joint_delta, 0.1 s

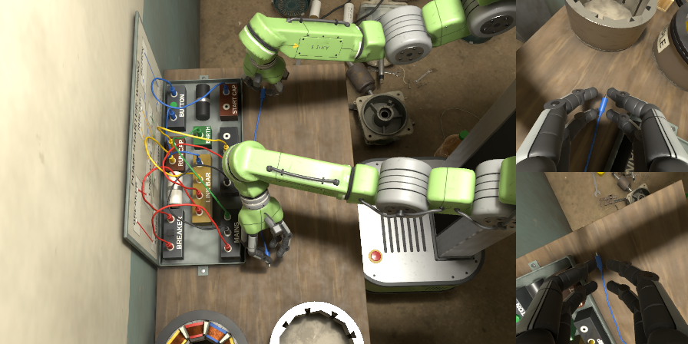R joints -6 -9 59 58 117 142 -30, 501 -188 85, -2 -14 -99, -93 37 -3, 12, tips 18 -14 147, 18 14 147, -18 14 147, -18 -15 147. L joints -14 5 52 35 96 139 -16, 503 221 53, -18 55 -82, 89 45 11, 12, tips 18 14 147, 18 -14 147, -18 -14 147, -18 14 146. Torso joints 756. Base. Camera 513 462 1274, 1 -33 -94, -100 2 -2

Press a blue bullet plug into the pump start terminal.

R487488539473490493378499t500500500i500500500m500500501r500500500 L465492510470462470428501t500500500i500500500m500500500r500501500 B500500500
